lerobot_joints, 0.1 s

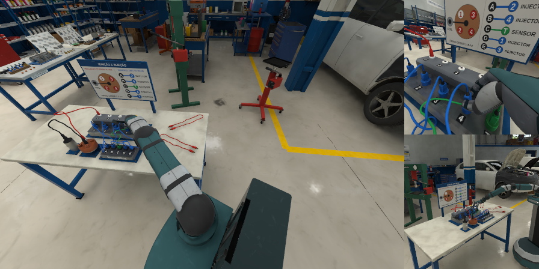R joints 23 77 41 9 45, 852 -299 905, 51 24 -83, 54 -84 8, 4, tips 16 34 124, 16 61 126, 7 45 62. Torso joints 673. Base. Head -61 46. Camera -21 104 1626, 34 -60 -72, -87 -49 0
{"j1.pos": 23.0, "j2.pos": 77.5, "j3.pos": 40.7, "j4.pos": 9.4, "j5.pos": 44.7, "grip.pos": 4, "thumb_x.pos": 16.2, "thumb_y.pos": 34.0, "thumb_z.pos": 124.1, "index_x.pos": 16.5, "index_y.pos": 61.0, "index_z.pos": 125.6, "middle_x.pos": 6.6, "middle_y.pos": 45.1, "middle_z.pos": 62.1, "t1.pos": 673.4, "forward.pos": 0.0, "left.pos": 0.0, "turn_left.pos": 0.0, "pan.pos": -60.6, "tilt.pos": 46.1}

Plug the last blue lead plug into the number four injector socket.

{"j1.pos": 23.2, "j2.pos": 77.3, "j3.pos": 42.7, "j4.pos": 7.1, "j5.pos": 49.5, "grip.pos": 0, "thumb_x.pos": 18.2, "thumb_y.pos": 60.0, "thumb_z.pos": 113.1, "index_x.pos": 20.5, "index_y.pos": 34.0, "index_z.pos": 113.6, "middle_x.pos": 6.6, "middle_y.pos": 45.1, "middle_z.pos": 62.1, "t1.pos": 673.1, "forward.pos": 0.0, "left.pos": 0.0, "turn_left.pos": 0.0, "pan.pos": -60.6, "tilt.pos": 46.1}
